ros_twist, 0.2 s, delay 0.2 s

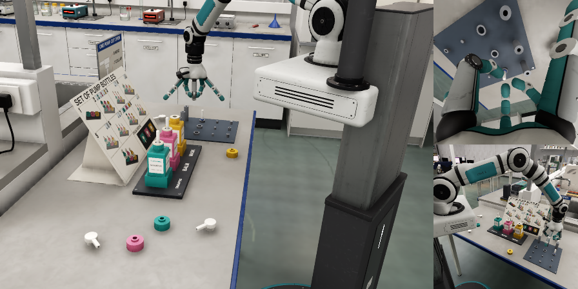R 686 -154 119, -1 1 -100, 68 -73 -1, 22, tips 0 -19 132, 113 -37 129, 11 15 132, -11 15 132, -112 -37 130. Base. Camera -357 1007 633, 56 -71 -42, -77 -63 4

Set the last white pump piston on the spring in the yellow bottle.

twist: {linear: {x: -0.024, y: -0.083, z: -0.097}, angular: {x: -0.03, y: 0.01, z: -0.16}}
gripper: {position: 0.022}
thumb: {thumb_x: 0.000, thumb_y: 0.000, thumb_z: 0.000}
index: {index_x: 0.000, index_y: 0.000, index_z: 0.000}
middle: {middle_x: 0.000, middle_y: 0.000, middle_z: 0.000}
ring: {ring_x: 0.000, ring_y: 0.000, ring_z: 0.000}
little: {little_x: 0.000, little_y: 0.000, little_z: 0.000}
cmd_vel: {linear: {x: 0.000, y: 0.000}, angular: {z: 0.00}}
